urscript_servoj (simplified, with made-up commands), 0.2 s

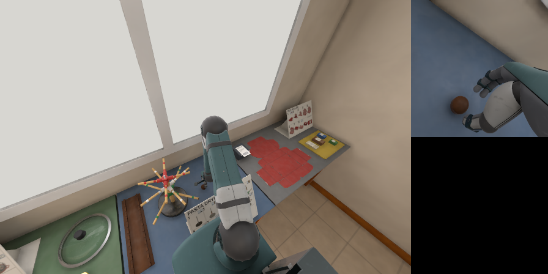R joints 17 57 125 -31 0, 461 -103 66, -13 4 -99, 95 -28 -14, 45, tips 15 17 124, 24 77 125, 6 77 125. Torso joints 768. Base. Camera 13 133 966, 65 -35 -67, -48 -88 0
servoj([0.2892, 0.9962, 2.1806, -0.5403, 0.0030])
rq_move(137)
set_thumb([0.015, 0.017, 0.124])
set_index([0.024, 0.077, 0.125])
set_middle([0.006, 0.077, 0.125])
set_torso([0.768])
set_base([0.000, 0.000, 0.0000])

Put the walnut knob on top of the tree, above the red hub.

servoj([0.2816, 1.0216, 2.1660, -0.5508, 0.0020])
set_base([0.000, 0.000, 0.0001])
